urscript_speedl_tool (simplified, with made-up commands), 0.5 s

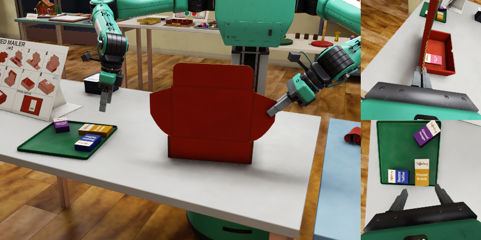R -255 445 1187, -21 98 0, 4 0 100, 73. L 262 386 975, -70 70 12, 16 -2 99, 3. Base. Camera 567, 0 39 92, 100 0 0

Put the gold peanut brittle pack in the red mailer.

right: speedl(in_tool([0.055, 0.016, 0.105, -0.05, 0.01, 0.27]), a=5)
right: rq_move(85)
left: speedl(in_tool([0.000, 0.000, 0.001, 0.00, 0.00, 0.00]), a=5)
left: rq_move(244)
set_base([0.000, 0.000, 0.000])
